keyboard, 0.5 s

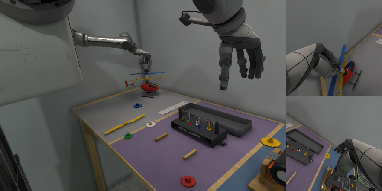R 226 151 464, 0 100 0, 83 0 56, 104, tips 9 -10 133, 25 112 135, 7 113 135, -11 113 131. L -9 247 1167, 0 100 1, -88 1 -47, 11, tips 16 -34 134, 26 -62 135, 6 -62 136, -11 -43 68. Base. Camera 424, -4 34 94, 99 12 0

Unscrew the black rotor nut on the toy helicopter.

L> f3 q42 j1 x11 thumb 0 -5 -2 index -1 3 -1 middle 0 2 -1 ring 0 -1 -5
